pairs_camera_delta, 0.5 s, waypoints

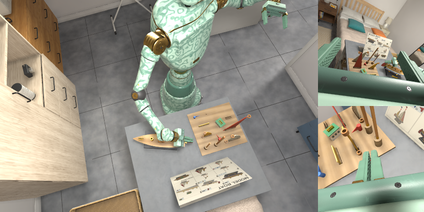R 210 226 1273, 87 24 43, -8 93 -36, 3. L 623 -439 1038, -8 97 -24, -98 -12 -17, 110. Base. Camera 1414, -7 -37 -93

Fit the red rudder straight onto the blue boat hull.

R: position x=+1 y=+3 z=+10 rotation rx=+0.0 ry=+0.9 rz=-0.4 grip=-3 | L: position x=+0 y=+0 z=+0
